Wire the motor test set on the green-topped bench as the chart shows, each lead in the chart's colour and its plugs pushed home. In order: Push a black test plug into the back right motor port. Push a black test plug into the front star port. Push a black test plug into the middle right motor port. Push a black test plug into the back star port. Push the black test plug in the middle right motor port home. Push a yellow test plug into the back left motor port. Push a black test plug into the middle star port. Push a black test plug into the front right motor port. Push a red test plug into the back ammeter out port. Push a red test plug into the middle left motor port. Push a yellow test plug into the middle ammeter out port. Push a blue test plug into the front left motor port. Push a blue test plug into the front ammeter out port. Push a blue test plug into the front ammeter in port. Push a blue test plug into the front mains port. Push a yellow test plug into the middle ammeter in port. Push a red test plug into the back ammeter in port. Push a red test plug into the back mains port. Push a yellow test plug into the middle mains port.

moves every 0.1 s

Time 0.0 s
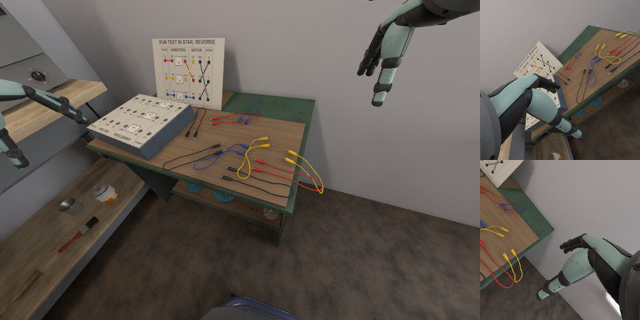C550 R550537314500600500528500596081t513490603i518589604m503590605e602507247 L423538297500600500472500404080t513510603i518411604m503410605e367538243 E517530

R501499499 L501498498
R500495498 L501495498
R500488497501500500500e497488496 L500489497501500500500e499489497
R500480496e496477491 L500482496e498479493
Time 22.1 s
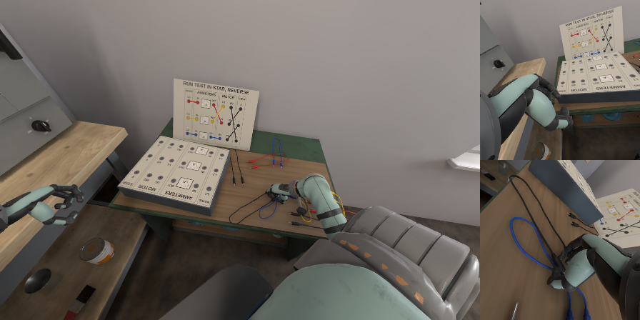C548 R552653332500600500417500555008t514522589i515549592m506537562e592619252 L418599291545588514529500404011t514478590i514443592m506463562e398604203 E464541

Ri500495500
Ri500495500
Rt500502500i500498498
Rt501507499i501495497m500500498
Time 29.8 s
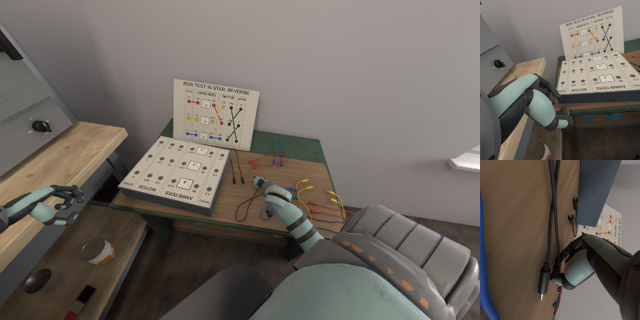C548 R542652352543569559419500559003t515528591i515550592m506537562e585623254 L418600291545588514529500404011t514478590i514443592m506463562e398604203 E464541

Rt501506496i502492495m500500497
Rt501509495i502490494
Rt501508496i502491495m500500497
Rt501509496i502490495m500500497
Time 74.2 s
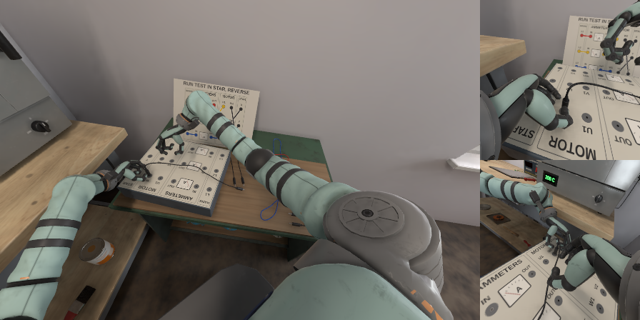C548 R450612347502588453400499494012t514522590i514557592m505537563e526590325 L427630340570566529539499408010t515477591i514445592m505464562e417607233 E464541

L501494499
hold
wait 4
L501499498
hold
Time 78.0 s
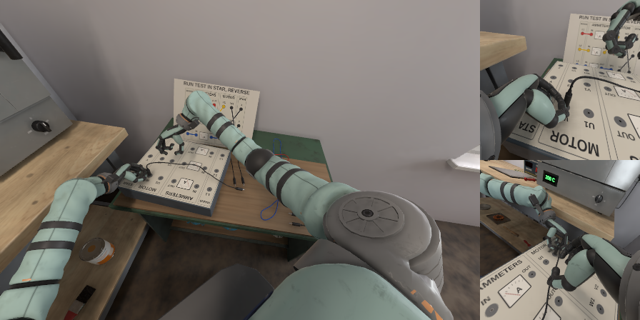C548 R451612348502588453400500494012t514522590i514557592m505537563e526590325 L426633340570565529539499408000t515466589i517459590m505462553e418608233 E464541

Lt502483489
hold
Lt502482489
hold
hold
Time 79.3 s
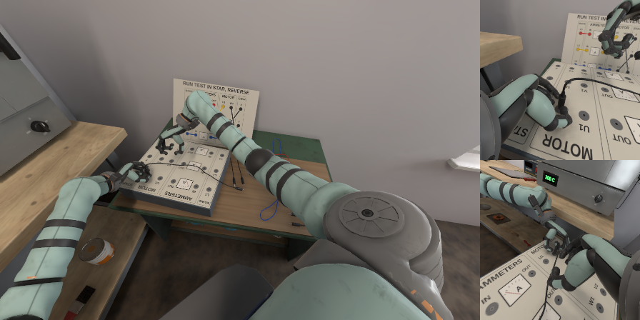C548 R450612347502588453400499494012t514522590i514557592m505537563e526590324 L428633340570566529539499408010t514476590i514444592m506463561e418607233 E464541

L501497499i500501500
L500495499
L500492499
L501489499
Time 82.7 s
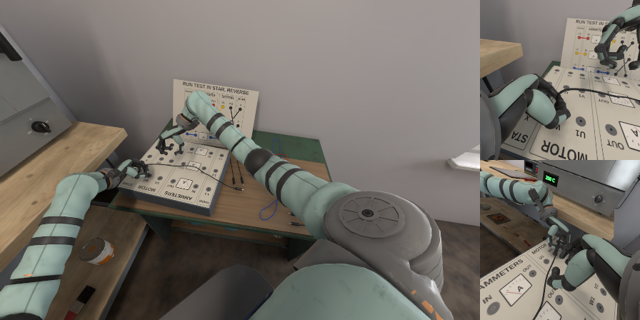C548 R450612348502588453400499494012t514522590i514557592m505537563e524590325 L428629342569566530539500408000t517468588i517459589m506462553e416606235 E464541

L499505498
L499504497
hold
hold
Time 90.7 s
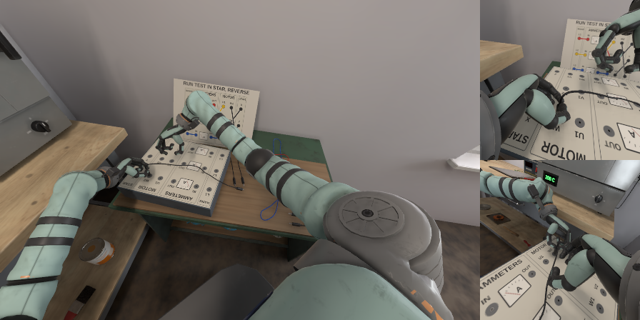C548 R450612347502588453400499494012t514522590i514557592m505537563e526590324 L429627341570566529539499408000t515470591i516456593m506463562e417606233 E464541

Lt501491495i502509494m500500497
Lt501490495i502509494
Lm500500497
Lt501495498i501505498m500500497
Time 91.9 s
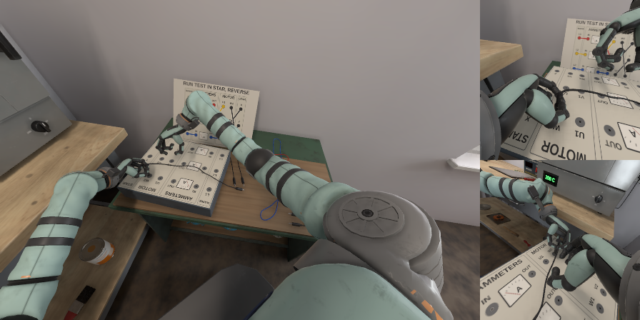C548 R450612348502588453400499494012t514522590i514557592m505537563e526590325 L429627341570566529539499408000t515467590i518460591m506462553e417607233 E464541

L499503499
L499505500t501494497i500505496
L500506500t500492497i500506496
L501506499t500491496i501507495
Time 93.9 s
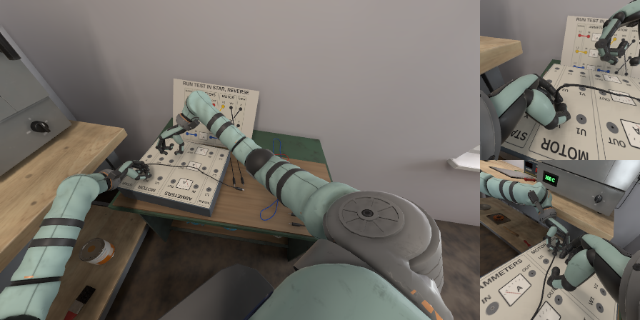C548 R450612347502588453400499494012t514522590i514557592m505537563e525590324 L428630341569566529539499408003t515473591i515450591m506463558e417607233 E464541

L495498497t499508500i498489500
Li500496500
L500498499t500501500
Lt500499500i500501500
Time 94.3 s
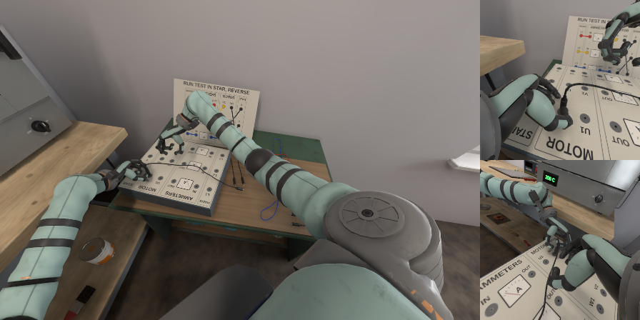C548 R450612347502588453400499494012t514522590i514557592m505537563e526590324 L427630340570566529539499408011t514478590i515443591m505464562e417607233 E464541

hold
L501497499i500501500
hold
L500497499
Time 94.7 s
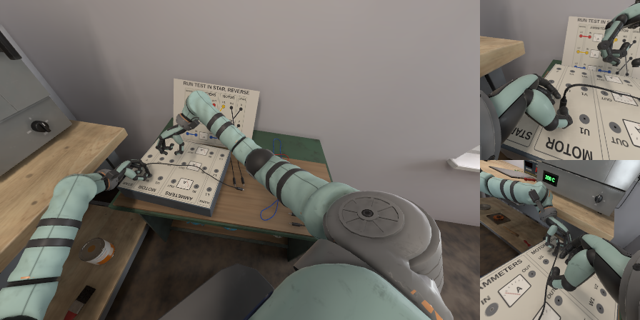C548 R450612347502588453400499494012t514522590i514557592m505537563e526590324 L427630340570566529539499408010t514477590i515444591m505464562e417607233 E464541

L500497499
hold
hold
L501498498i500501500
Lt500496500i500505500
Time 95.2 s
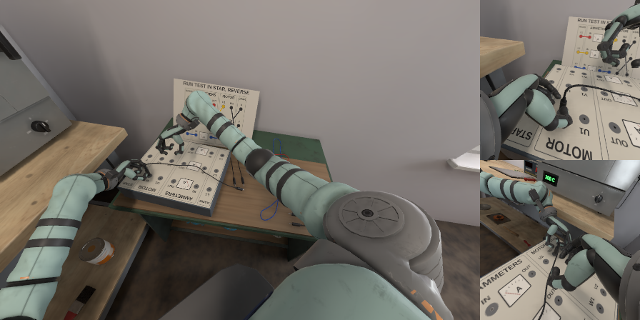C548 R450612347502588453400499494012t514522590i514557592m505537563e526590324 L427629340570566529539499408010t514477590i515444591m505464562e417607233 E464541

L501498499
Lt500496500i500505500
Li501505500
Li501505500
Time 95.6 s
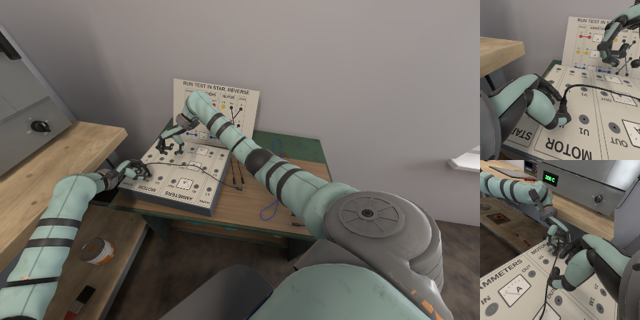C548 R450612347502588453400499494012t514522590i514557592m505537563e526590324 L428629340570566529539499408002t514472591i515451592m505464562e417607233 E464541

Lt500498500i500505500
Lt500497500i500503500
Lt500499499i500502499
Lt501496497i501505497m500500498
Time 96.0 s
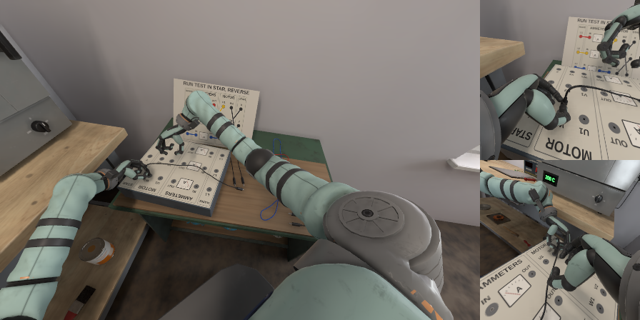C548 R450612347502588453400499494012t514522590i514557592m505537563e526590325 L428629340570566529539499408001t514472591i515453592m505464562e417607233 E464541

Lt501493495i502508494m500500497
hold
Lt501490496i502510495m500500497
Lt501492497i501508497
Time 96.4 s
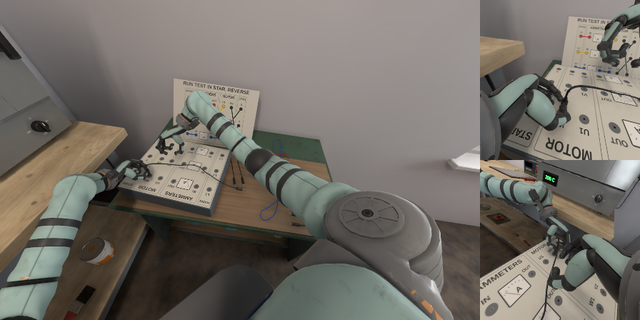C548 R450612347502588453400499494012t514522590i514557592m505537563e526590324 L428629340570566529539499408001t515472591i518453592m505464558e417607233 E464541

Lt500495498i499505498m500500497
hold
Li500505497m501500497
Lt502495497
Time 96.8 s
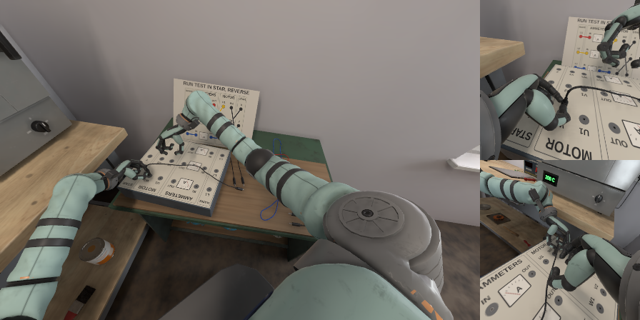C548 R450612347502588453400499494012t514522590i514557592m505537563e526590324 L427629340570566529539499408001t514472591i515453592m505464555e417607233 E464541

hold
Lt501494497m500499499
Li501505497
Lm500499499
Li501506497
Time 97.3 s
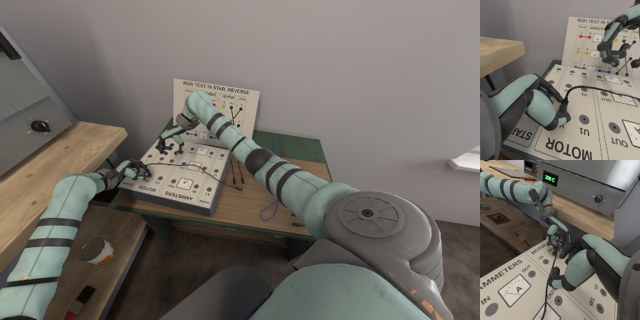C548 R450612347502588453400499494012t514522590i514557592m505537563e526590324 L428629340570566529539499408001t514472591i515453592m506463554e417607233 E464541

Lt501493497i501506496
L501500498t502489495i502509494
L500503497t502487494i503511493
L500505497t502486493i503513492
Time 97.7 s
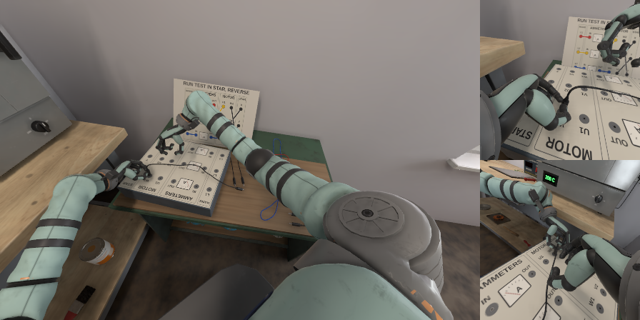C548 R450612347502588453400499494012t514522590i514557592m505537563e526590325 L427630340570565529539499408001t515472591i515454591m506463553e417607233 E464541

L501506497t501484491i503514491
L502506498t502482489i504516489
L504505499
L504502501t502486492i503513492
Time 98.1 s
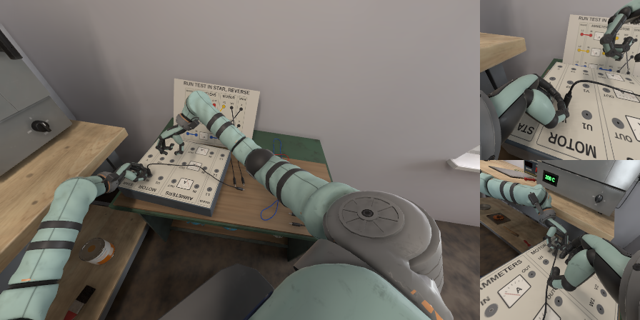C548 R451612347502588453400500494012t514522590i514557592m505537563e526590325 L427632340570565529540499408000t515466588i516458589m506463553e418608232 E464541

Lt499503502i499497503m500500502
L504500501t500498502i500500502m499501509
Li500500502
Lt500501501i499499502
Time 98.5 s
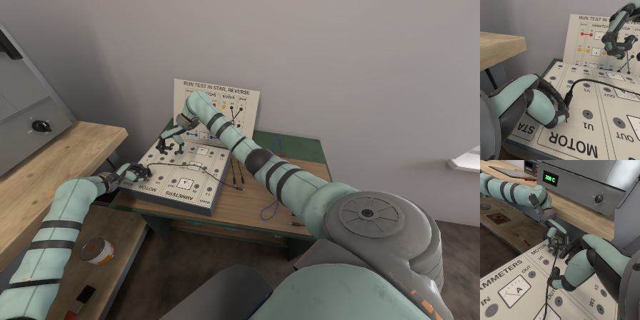C548 R451612348502588453400500494012t514522590i514557592m505537563e526590325 L427632340570565529540499408000t514467590i517458590m505464560e418607233 E464541

L502498500t501498499i500501500m500499501
Lt501497498
Li500502499m500500498
Li500501500
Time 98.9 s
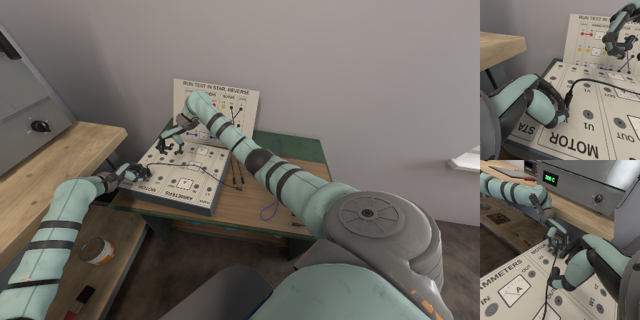C548 R450612347502588453400499494012t514522590i514557592m505537563e526590325 L426632340570565529540499408000t515467589i516458590m505463561e417607232 E464541

Li500502500
Lt500496499m500500499
hold
L504498500t500500499i499498501m500500501
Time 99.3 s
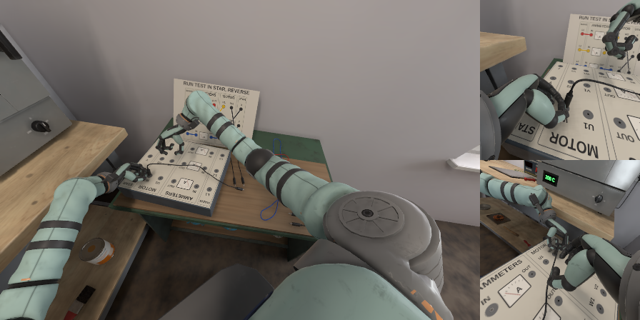C548 R451612347502588453400499494012t514522590i514557592m505537563e526590325 L426632340570565529540499408000t515467589i516458590m505464559e417607233 E464541

L505498501t500506500i499491501m500500502
L506498502t500510502i498487502
L506498502t500508502i498487503m500500502
L505498501t500505501i499491502
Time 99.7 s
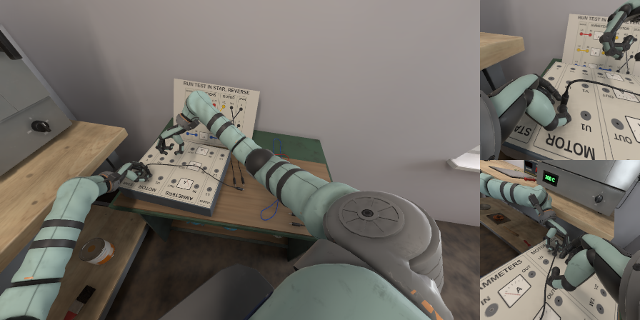C548 R451612347502588453400499494012t514522590i514557592m505537563e526590325 L428632340570565529539499408006t514475591i515447592m505464561e418607233 E464541

L503498500i500497500
L502498500
L501497499i500501500
L500496499
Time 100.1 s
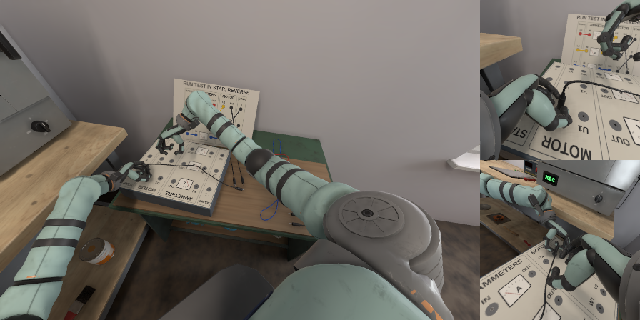C548 R450612347502588453400499494012t514522590i514557592m505537563e526590325 L429632341570566529539499408010t514476591i515444592m505464562e418607233 E464541

L500494499
L501491499
L501489499
L500489499
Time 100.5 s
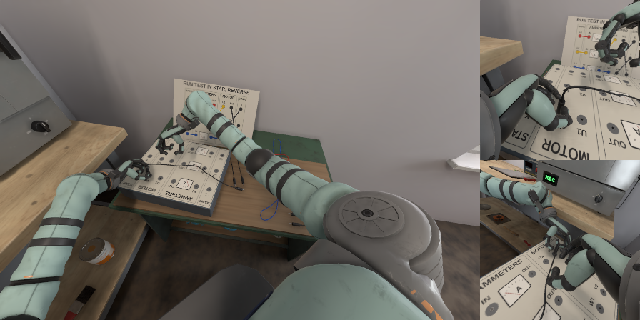C548 R450612347502588453400499494012t514522590i514557592m505537563e526590324 L429630341570566529539499408010t514477591i515444592m505464562e417607233 E464541

L500490499
L501493498
hold
hold
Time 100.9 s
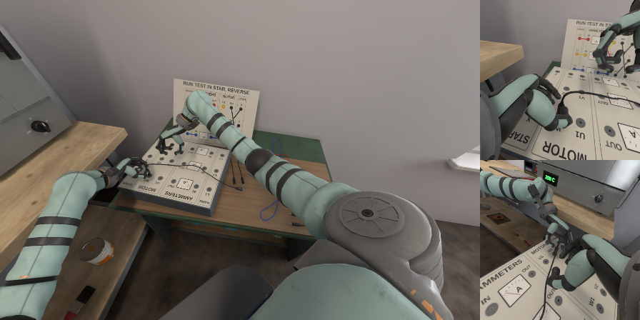C548 R450612347502588453400499494012t514522590i514557592m505537563e526590324 L429627341570566529539499408010t514477591i515444592m505464562e417606233 E464541

hold
Lt500495500i500505500
L502498499
Li500505500
L501499499i501506500
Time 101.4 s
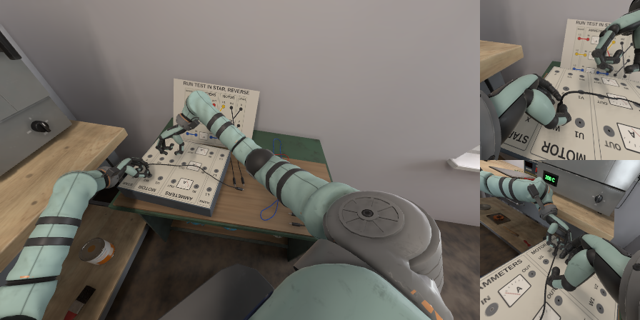C548 R450612347502588453400499494012t514522590i514557592m505537563e526590324 L429627341570566529539499408003t514472591i515449592m505464562e417606233 E464541

Li501506500
Lt500499500i501506500
Li500503499
Lt500498498i500503498
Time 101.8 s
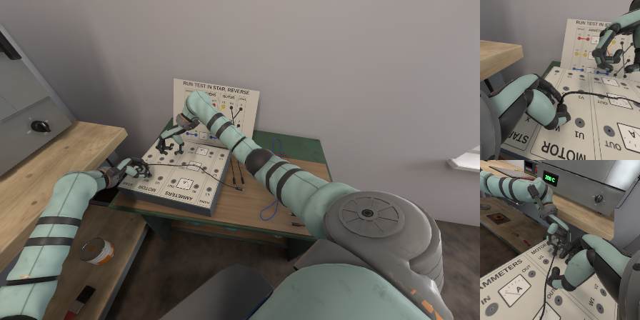C548 R450612347502588453400499494012t514522590i514557592m505537563e526590324 L429627341570566529539499408000t514472591i515454593m505464562e417606233 E464541

L500499499t501496497i501504496m500500497
Lt501495497i501505497
L499500499t501494498i501506497
Lt500497500i500502500m500500497
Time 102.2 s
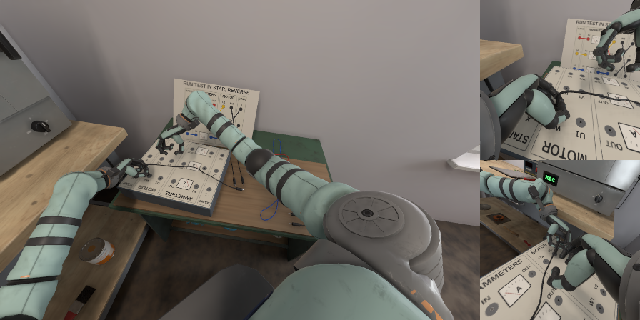C548 R450612347502588453400499494012t514522590i514557592m505537563e526590324 L429627341570566529539499408000t515468589i516458590m505464559e417606233 E464541

L499502499t500498500i500502500
L499505500t500497499i500503499m500500497
L501506500t500496499i501504499m500500497
L502507499t500495498i501504498
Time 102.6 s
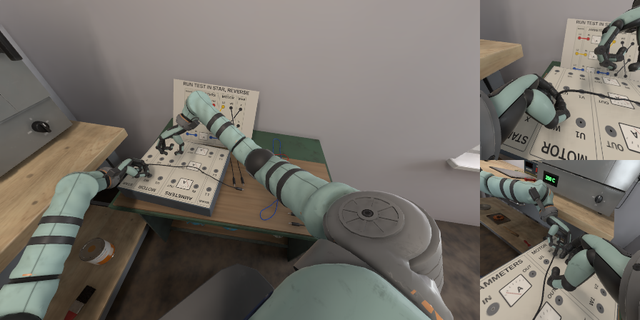C548 R450612348502588453400499494012t514522590i514557592m505537563e525590325 L428628342570566529539500408000t516468589i517459590m505464555e417606235 E464541

L501508497t500494498i501505498m500500498
L499506497t499492496i500507496m500499498
L497501497t500491496
L496501496
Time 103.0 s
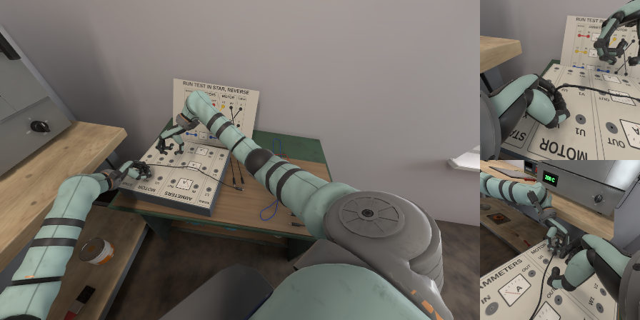C548 R450612347502588453400499494012t514522590i514557592m505537563e525590324 L429630341570566529539499408000t516467590i517459590m505463553e417607233 E464541

L496501498t500490495i501508495
L496501499i501509494
L497499499
L498497498
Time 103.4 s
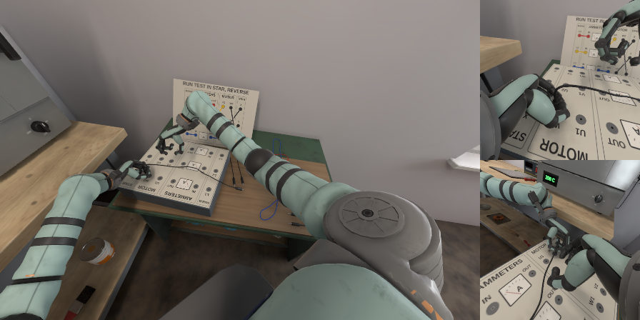C548 R450612348502588453400499494012t514522590i514557592m505537563e525590325 L429630341569566529539499408000t516467590i517460591m505463553e417607234 E464541

hold
hold
hold
L500498498
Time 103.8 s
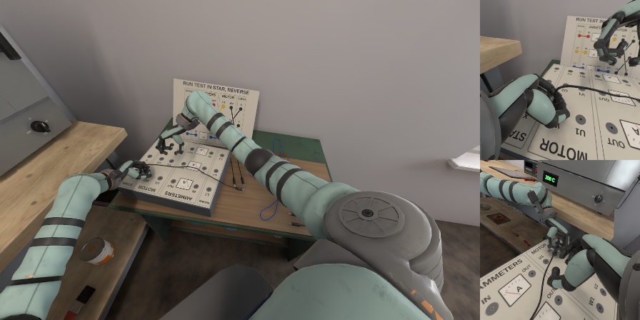C548 R450612347502588453400499494012t514522590i514557592m505537563e525590324 L429630341569566529539499408000t516467590i517460591m505463553e417607233 E464541

hold
hold
hold
hold
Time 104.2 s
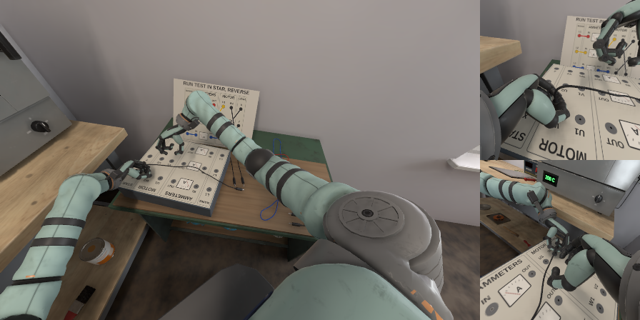C548 R450612347502588453400499494012t514522590i514557592m505537563e526590324 L430630341570566529539499408000t516467590i517460591m505463553e418607233 E464541

L500498499
hold
Li502508494
hold
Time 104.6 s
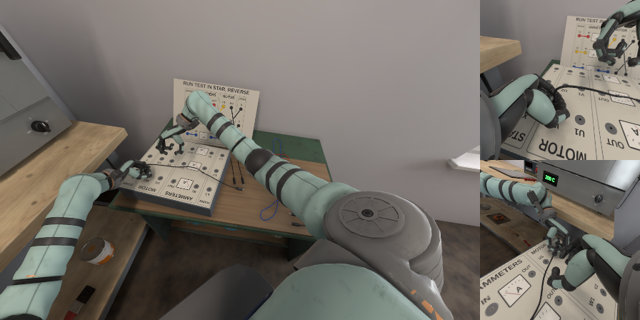C548 R450612347502588453400499494012t514522590i514557592m505537563e526590324 L430630341570566529539499408000t515467590i516460591m505463553e418607234 E464541

L499498498t500492495i502506495
L497498498t500498497i501499498m500500502
L496498498t499507500i499488500m500501506
Lt499511500i498484501m500501505
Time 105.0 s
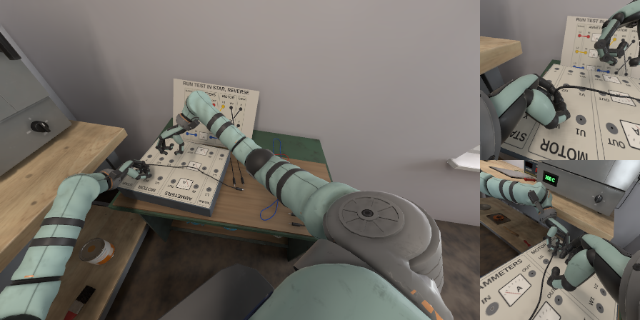C548 R450612347502588453400499494012t514522590i514557592m505537563e526590324 L429630341569566529539499408000t515471590i516453590m505463557e417607233 E464541

Lt498511501i498485502m500500505
Li499493501m500500505
Lt500502500
Lt500499500i500501500
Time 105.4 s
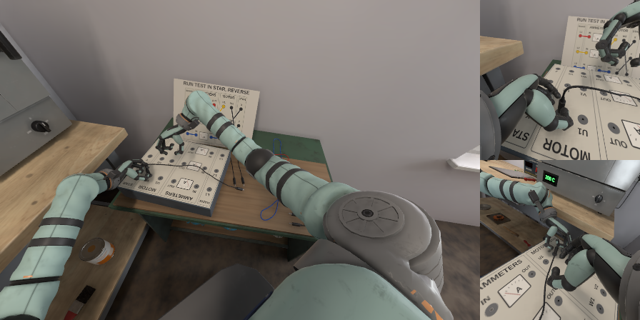C548 R450612347502588453400499494012t514522590i514557592m505537563e526590324 L428630341570566529539499408013t514479590i515443592m505464562e417607233 E464541

hold
hold
L501497499i500501500
L500496498t501499500
L500495498
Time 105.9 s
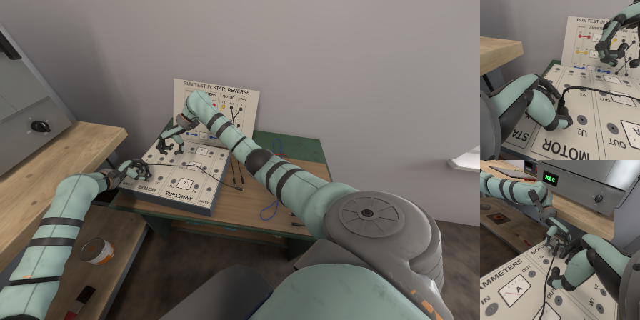C548 R450612347502588453400499494012t514522590i514557592m505537563e526590324 L428629341570566529539499408011t514477590i515444592m505464563e417607233 E464541

L500493498t500499500
L500492499
L500493499
L500495498
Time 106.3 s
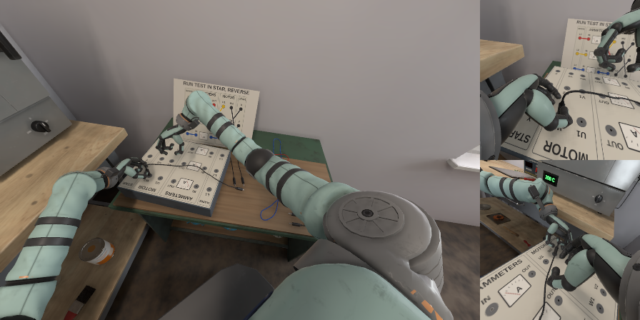C548 R450612347502588453400499494012t514522590i514557592m505537563e526590324 L428627341570566529539499408010t514477590i515444592m505464563e416606233 E464541

hold
hold
hold
L502498499t500499500i500502500
Lt500496500i500505500
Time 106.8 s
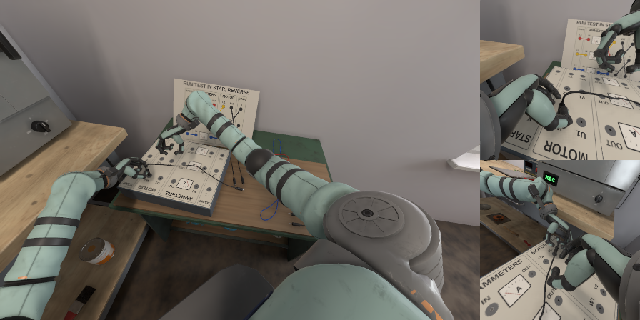C548 R450612347502588453400499494012t514522590i514557592m505537563e526590324 L428627340570566529539499408009t514476590i515445592m505464563e416606233 E464541

Li500505500
L501498499i500505500
Lt500498500i500505500
L501499499t500498500i501505500
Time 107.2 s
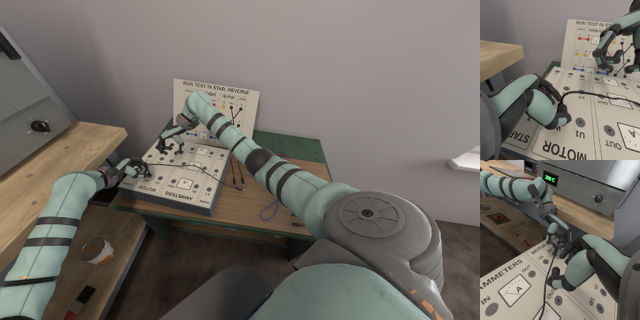C548 R450612347502588453400499494012t514522590i514557592m505537563e526590324 L429627341570566529539499408003t514473590i515451592m505464563e416606233 E464541

Lt500498500i501505500
Lt500502500i500502500
L500499499t501497498i501504497m500500499
L500500499t501492496i502508494m500500497
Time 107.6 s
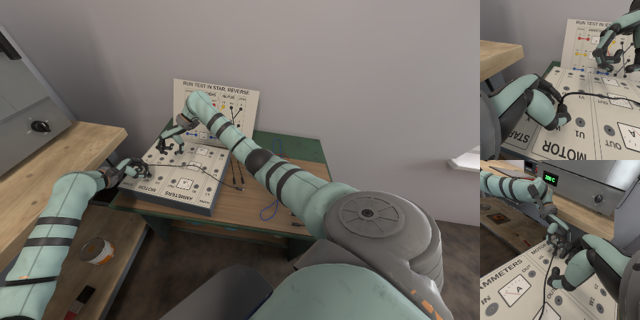C548 R450612347502588453400499494012t514522590i514557592m505537563e526590325 L429627341570566529539499408001t515473590i516454592m505464562e416606233 E464541

L500501499t501488494i502511493
L499501499i501508495m500500497
L499500498t501491496i501508496m500500497
hold
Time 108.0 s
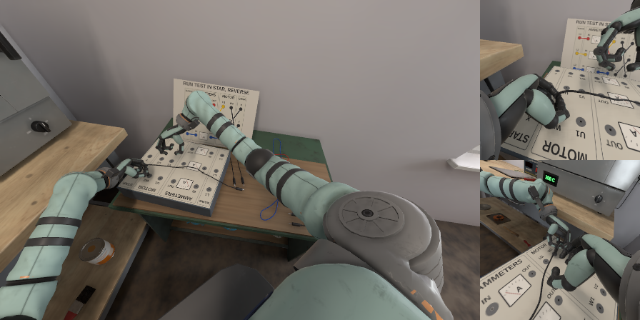C548 R450612347502588453400499494012t514522590i514557592m505537563e526590325 L428627341570566529539499408000t515467588i517459589m506464559e416606233 E464541

Lm500500497
L499501499t501490495i502509495
Lt501489495m500500497
hold
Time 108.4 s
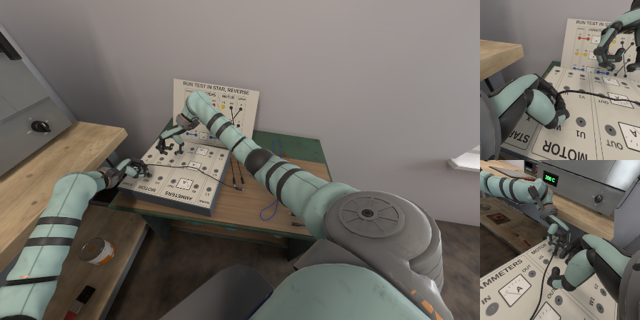C548 R450612348502588453400499494012t514522590i514557592m505537563e526590325 L428627341570566529539499408000t515467589i516459590m506463555e416606234 E464541

Li502510494m500500498
Lt501488494m500499498
hold
Li502510493
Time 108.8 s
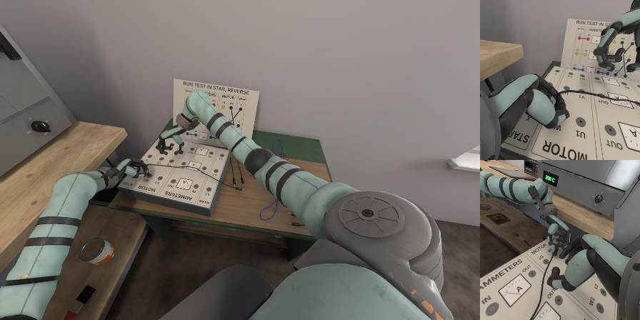C548 R450612348502588453400499494012t514522590i514557592m505537563e525590325 L428627341570566529539499408000t515467590i517460591m506463553e416606234 E464541

hold
hold
hold
hold
L500502499
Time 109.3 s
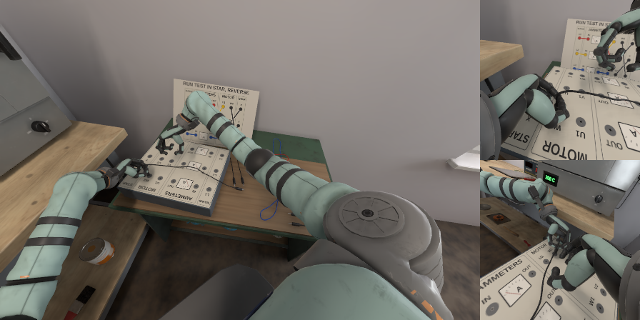C548 R450612348502588453400499494012t514522590i514557592m505537563e525590325 L428627341569566529539499408000t515467590i517459591m506462553e416606234 E464541

L500502500
L500503500
L501504500
L501505500
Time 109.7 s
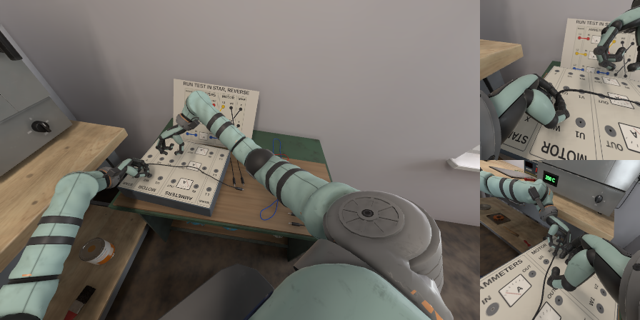C548 R450612348502588453400499494012t514522590i514557592m505537563e525590325 L429628342570566529539499408000t515467590i517459590m506462553e417606234 E464541

L500506500
hold
hold
hold
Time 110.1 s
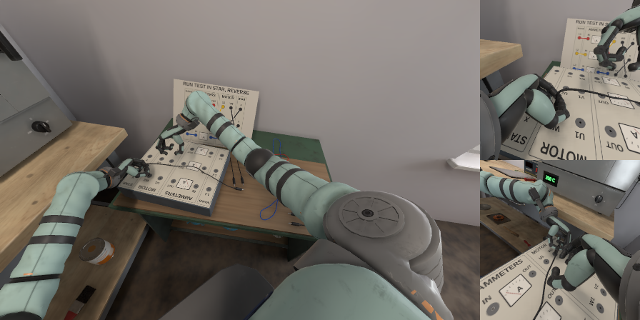C548 R450612348502588453400499494012t514522590i514557592m505537563e525590325 L428628342569566529539500408000t515467590i517460590m506462553e417606235 E464541

L499507499
L499508498
L499503499
L498502498
